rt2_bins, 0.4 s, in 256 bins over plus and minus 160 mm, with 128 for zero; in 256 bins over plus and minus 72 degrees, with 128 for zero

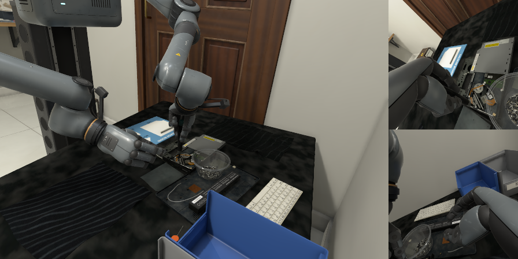R 518 -95 642, 30 81 -49, 94 -35 0, 8, tips 17 29 123, 25 64 125, 6 44 75, -13 40 67. L 487 48 620, -8 -2 -100, 79 -62 -5, 7, tips 16 -34 123, 24 -57 124, 6 -59 124, -14 -43 56. Base. Camera 883 -468 960, -50 74 -44, 81 59 7

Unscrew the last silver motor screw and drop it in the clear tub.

0 128 128 128 128 128 128 234 128 128 128 128 128 128 128 128 128 128 128 128 128 128 126 128 128 128 255 128 128 128 128 128 128 128 128 128 128 128 128 128 128 128
